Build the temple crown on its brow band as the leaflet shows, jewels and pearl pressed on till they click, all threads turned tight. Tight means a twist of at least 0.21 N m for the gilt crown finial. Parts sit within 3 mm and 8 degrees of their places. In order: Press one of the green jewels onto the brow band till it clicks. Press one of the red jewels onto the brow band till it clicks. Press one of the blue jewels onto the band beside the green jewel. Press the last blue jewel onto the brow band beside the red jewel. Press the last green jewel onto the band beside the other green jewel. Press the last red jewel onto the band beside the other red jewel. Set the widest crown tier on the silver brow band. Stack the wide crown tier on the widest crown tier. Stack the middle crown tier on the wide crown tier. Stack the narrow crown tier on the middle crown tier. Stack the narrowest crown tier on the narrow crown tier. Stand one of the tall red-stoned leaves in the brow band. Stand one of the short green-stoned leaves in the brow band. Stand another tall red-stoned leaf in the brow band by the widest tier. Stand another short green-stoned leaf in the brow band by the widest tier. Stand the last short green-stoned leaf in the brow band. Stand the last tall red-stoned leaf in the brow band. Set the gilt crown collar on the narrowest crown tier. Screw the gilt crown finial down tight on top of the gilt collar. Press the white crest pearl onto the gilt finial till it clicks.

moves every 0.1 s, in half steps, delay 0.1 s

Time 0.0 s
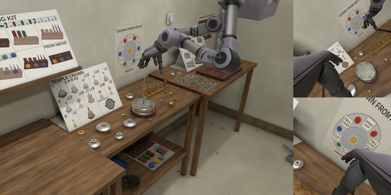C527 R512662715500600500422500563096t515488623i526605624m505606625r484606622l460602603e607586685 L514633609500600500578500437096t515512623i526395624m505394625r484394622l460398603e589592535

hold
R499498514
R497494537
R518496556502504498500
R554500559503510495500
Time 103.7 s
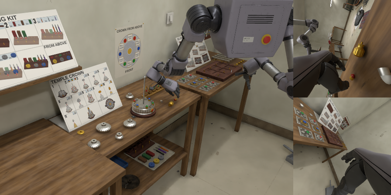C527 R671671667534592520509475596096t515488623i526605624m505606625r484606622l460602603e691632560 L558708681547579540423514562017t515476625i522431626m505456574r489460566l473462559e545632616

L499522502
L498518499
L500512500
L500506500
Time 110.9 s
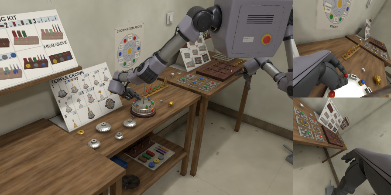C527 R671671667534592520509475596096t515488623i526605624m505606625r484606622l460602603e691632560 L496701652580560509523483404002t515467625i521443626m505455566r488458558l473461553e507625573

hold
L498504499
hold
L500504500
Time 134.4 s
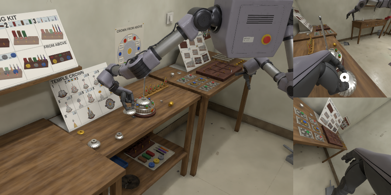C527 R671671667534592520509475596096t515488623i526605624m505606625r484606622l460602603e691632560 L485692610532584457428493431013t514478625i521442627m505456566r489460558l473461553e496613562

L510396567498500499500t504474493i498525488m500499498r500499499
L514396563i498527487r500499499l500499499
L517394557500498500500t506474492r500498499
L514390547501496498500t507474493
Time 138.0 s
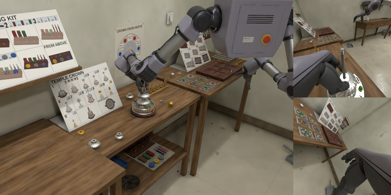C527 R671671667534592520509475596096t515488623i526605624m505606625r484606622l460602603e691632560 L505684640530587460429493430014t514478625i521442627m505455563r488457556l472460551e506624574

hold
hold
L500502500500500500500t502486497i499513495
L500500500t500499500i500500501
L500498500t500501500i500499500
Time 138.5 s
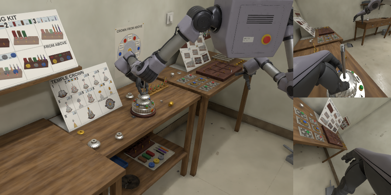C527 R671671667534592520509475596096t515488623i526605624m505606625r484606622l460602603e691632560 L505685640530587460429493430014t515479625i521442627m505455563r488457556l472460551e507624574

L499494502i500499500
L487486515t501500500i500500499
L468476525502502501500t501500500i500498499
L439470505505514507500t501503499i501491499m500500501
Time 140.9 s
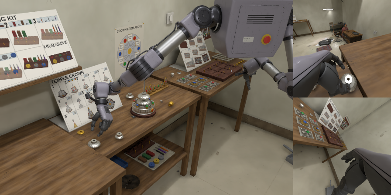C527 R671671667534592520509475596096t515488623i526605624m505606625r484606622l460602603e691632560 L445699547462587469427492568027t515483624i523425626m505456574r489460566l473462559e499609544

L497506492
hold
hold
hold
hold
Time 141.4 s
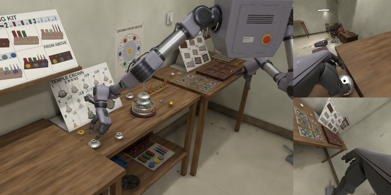C527 R671671667534592520509475596096t515488623i526605624m505606625r484606622l460602603e691632560 L444701544460587470430492571027t515483624i523425626m505456574r489460566l473462559e501611544

L500514503
L499528504
L502534504
L500530503
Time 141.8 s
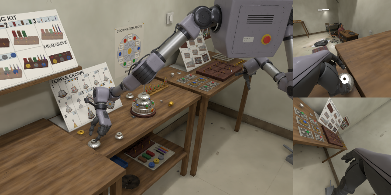C527 R671671667534592520509475596096t515488623i526605624m505606625r484606622l460602603e691632560 L444704545460587470430492571027t515483624i523425626m505456574r489460566l473462559e502614546

L500524500
L499520502
L500514500
L502510501
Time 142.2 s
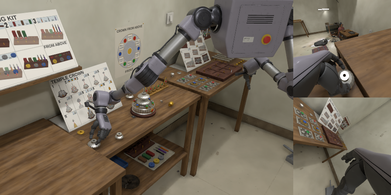C527 R671671667534592520509475596096t515488623i526605624m505606625r484606622l460602603e691632560 L444709545460587470430492571027t515483624i523425626m505456574r489460566l473462559e505620552

hold
hold
hold
hold
hold
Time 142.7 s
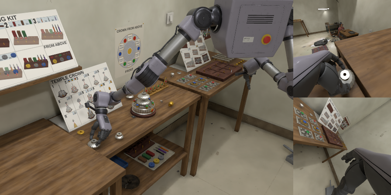C527 R671671667534592520509475596096t515488623i526605624m505606625r484606622l460602603e691632560 L444710545460587470430492571027t515483624i523425626m505456574r489460566l473462559e506621554

Lt500499500i500502500
Lt500495500i500505500
hold
Li500505500
Lt500496500i500506500
hold
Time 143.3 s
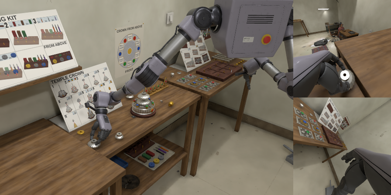C527 R671671667534592520509475596096t515488623i526605624m505606625r484606622l460602603e691632560 L444710545460587470430492571020t515478624i523429626m505456574r489460566l473462559e506621554

Lt500496500i500506500
Lt499496500i499507499
Lt499495500i499508499
Lt500495500i499508499
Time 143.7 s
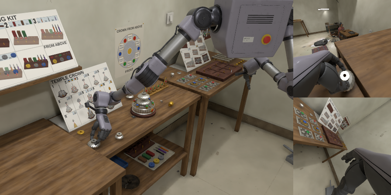C527 R671671667534592520509475596096t515488623i526605624m505606625r484606622l460602603e691632560 L444710545460586470430492571017t515476625i522432626m505456574r489460566l473462559e506620554

Lt500499499i499508499
Li499508499
Li499509499
Li499508499
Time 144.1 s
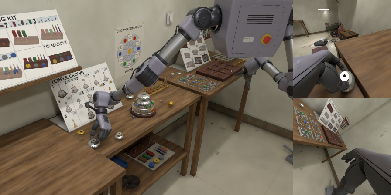C527 R671671667534592520509475596096t515488623i526605624m505606625r484606622l460602603e691632560 L444710545460586469430493571015t515477624i522436626m505456574r489460566l473462559e506620554

Lt500499500i499509499
Lt501499500i499510499
Li499511498
Lt501492499i499510497
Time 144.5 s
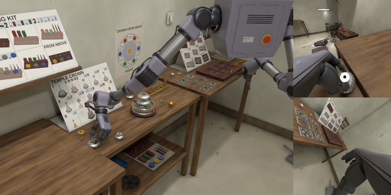C527 R671671667534592520509475596096t515488623i526605624m505606625r484606622l460602603e691632560 L444710545460586469430493571016t514479625i522440627m505456574r489460566l473462559e506620554

Lt502482496i499516493m500500497r500500498l500500498
Lt503472493i498522489r500500497
L502502501t503471492i498524488m500500497l500500497
L503482503503498500500m500500497r500500497
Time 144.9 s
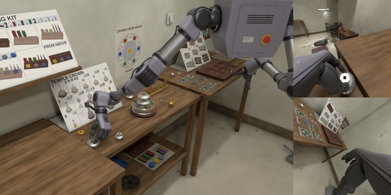C527 R671671667534592520509475596096t515488623i526605624m505606625r484606622l460602603e691632560 L444710545460586469430493571014t513479624i521443626m505456572r489460564l473462558e506620554

L506460508500492500500t505474493i498524489m500500497r500500497l500500498
L513434527500472500500m500500497l500500498
L526424552500452500500i498525488m500500497r500500497l500500498
L539422574500448500500
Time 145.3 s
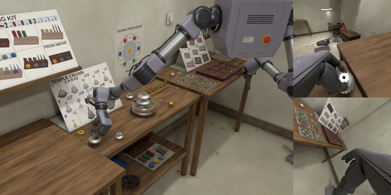C527 R671671667534592520509475596096t515488623i526605624m505606625r484606622l460602603e691632560 L446702547462586467424492565013t511477624i521443626m505456569r489460561l473462555e502614548

L548430582500452497500t507474493m500500497r500499497l500499498
L553434586500456497500
L551438587500460497500t508475493m500500497l500499498
L551438590500464497500m500499498r500499499l500499498
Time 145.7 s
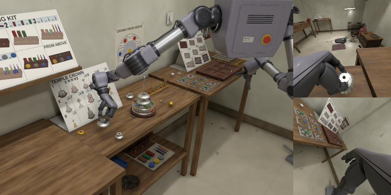C527 R671671667534592520509475596096t515488623i526605624m505606625r484606622l460602603e691632560 L455687564476587456407491535013t512477624i521443626m505456565r488459557l473461553e493603549

L553438591500466500500
L554440590500468500500
L554440590500468497500m500500499r500499499l500499499
L554440593500468497500
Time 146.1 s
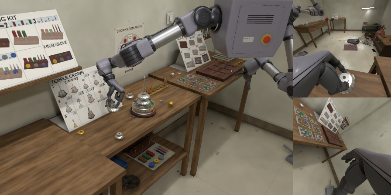C527 R671671667534592520509475596096t515488623i526605624m505606625r484606622l460602603e691632560 L467675582486586452401491512013t513478624i521443626m505455563r488458557l472460551e487596552

L554438593501468498500
L554440590500468500500
L553440589498468499500
L556442591500466497500
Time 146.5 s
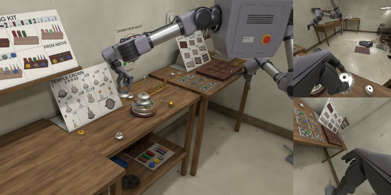C527 R671671667534592520509475596096t515488623i526605624m505606625r484606622l460602603e691632560 L479662601497587450401491490013t513478624i521443626m505455562r488457556l472459550e485592557

L556442591501464498500
L554442590500462500500
L554444593500460500500
L554450590501454498500
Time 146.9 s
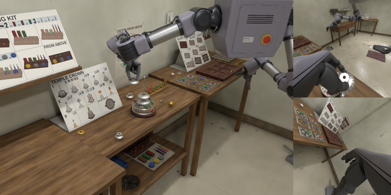C527 R671671667534592520509475596096t515488623i526605624m505606625r484606622l460602603e691632560 L491650620510586451406492466013t513478624i521443626m505455562r488457556l472459550e484594562

L551462584501450498500
L537488564501454498500
L524514542501462498500
L513516519500478500500
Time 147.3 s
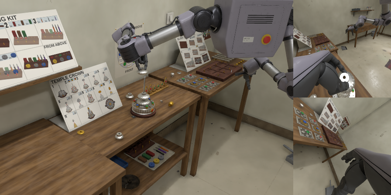C527 R671671667534592520509475596096t515488623i526605624m505606625r484606622l460602603e691632560 L502643637525587457422492438013t513478624i521443626m505455562r488457556l472459550e485596565

L503506508500490500500
L500500503
hold
L500502500
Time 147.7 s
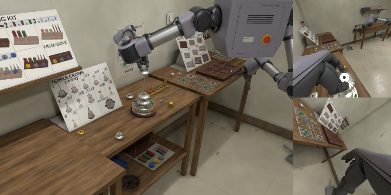C527 R671671667534592520509475596096t515488623i526605624m505606625r484606622l460602603e691632560 L503645639530586460429492430013t513478624i521443626m505455562r488457556l472459550e485597565

L503506503
L507510504
L509512502
L506512502
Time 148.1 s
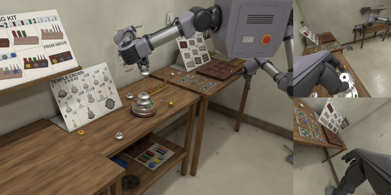C527 R671671667534592520509475596096t515488623i526605624m505606625r484606622l460602603e691632560 L504647640530586460429492430013t513478624i521443626m505455562r488457556l472459550e486599565

L502510501502500501500
L502508501
L500510500
L500510500
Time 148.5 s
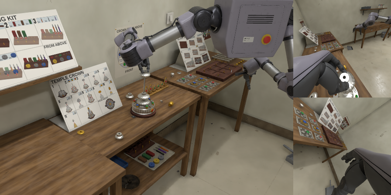C527 R671671667534592520509475596096t515488623i526605624m505606625r484606622l460602603e691632560 L505649640530587460429492430013t513478624i521443626m505455562r488457556l472459550e487601565

hold
hold
hold
L500518500
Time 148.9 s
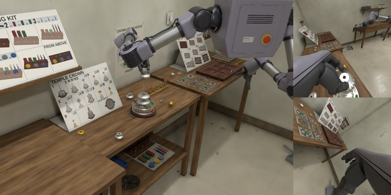C527 R671671667534592520509475596096t515488623i526605624m505606625r484606622l460602603e691632560 L505650640530587460429492430013t513478624i521443626m505455562r488457556l472459550e488602565

L500538500
L501560498
L500572500
L502576501
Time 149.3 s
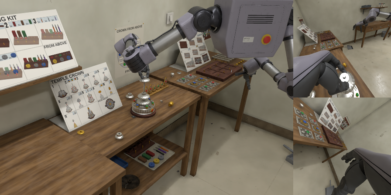C527 R671671667534592520509475596096t515488623i526605624m505606625r484606622l460602603e691632560 L505660640530587460429492430013t514478624i521443626m505455562r488457556l472459550e492608566

L502572501
L500554500
L500540500
L500528500
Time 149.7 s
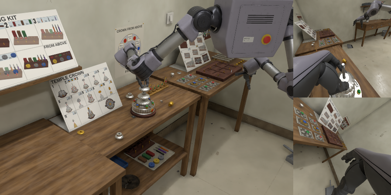C527 R671671667534592520509475596096t515488623i526605624m505606625r484606622l460602603e691632560 L505673640530587460429492430013t514478624i521443626m505455562r488457556l472459550e500618569

L500518500
L500508500
hold
L500502500t506474493i498524489
hold
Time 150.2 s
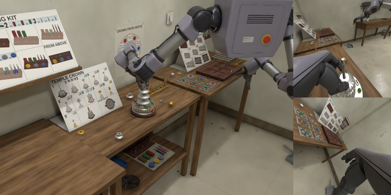C527 R671671667534592520509475596096t515488623i526605624m505606625r484606622l460602603e691632560 L505676640530587460429492430014t514478624i521443626m505455562r488457556l472459550e502620571

L500502500500500500500t504480495i498519492
Lt501493499i499506498
L500498500t500501500i500499500
hold
L497494503t500501500
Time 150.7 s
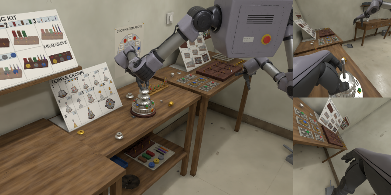C527 R671671667534592520509475596096t515488623i526605624m505606625r484606622l460602603e691632560 L505676640530587460429492430015t514479625i521441627m505455562r488457556l472459550e502620571

L487486518i500500499
L477476533500496500500t500502500i500498500
L476472540500476500500t501505499i501492499m500501503r500501503l500501502
L480474538500454500500t501507500i501487500m500501506r500502506l500501504
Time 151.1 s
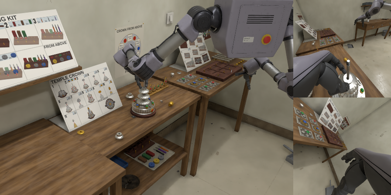C527 R671671667534592520509475596096t515488623i526605624m505606625r484606622l460602603e691632560 L503674643530587461430493429017t513480625i522440626m505455562r488457556l472459550e502620574

L488476532500442500500t501508500i501486499m500500507r500503507l500501504
L494478534500438500500t501504500m500500506r500501506l500501505
L497480537501438498500m500500506r500500504l500501504
L498484538501436498500t500498500r500500503l500501504
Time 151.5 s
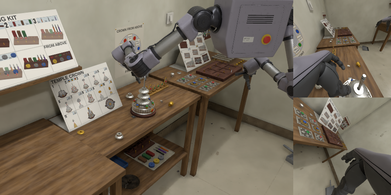C527 R671671667534592520509475596096t515488623i526605624m505606625r484606622l460602603e691632560 L500668652542587474461492408032t515488624i523426626m505456570r489460563l473461555e497614568

L501488538500436500500m500500503l500501503
L501494538500436500500t500497500r500500501
L497500540503436500500t500497500
L495506539503436500500t500497500
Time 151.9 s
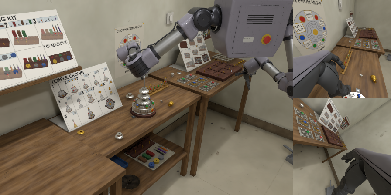C527 R671671667534592520509475596096t515488623i526605624m505606625r484606622l460602603e691632560 L500666661550587495505491401031t515486624i523424625m505456574r489460566l473462559e496612560

L491514537502436501500t500497500
L488522538500436500500
L485528535500438500500t500499500
L481534534502436501500
